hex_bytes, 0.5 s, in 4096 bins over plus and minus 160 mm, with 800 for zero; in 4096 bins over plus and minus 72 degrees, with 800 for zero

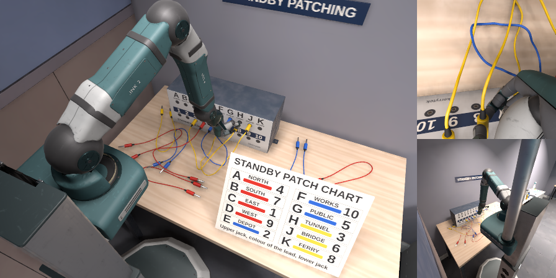R 76 829 763, 82 41 41, -50 86 14, 4, tips 19 31 109, 18 55 110, 6 46 62. Base. Camera 963, -3 76 65, 100 5 0

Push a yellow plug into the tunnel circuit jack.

7AA7D88738627957D1FFF800800800800800800800800800800800800
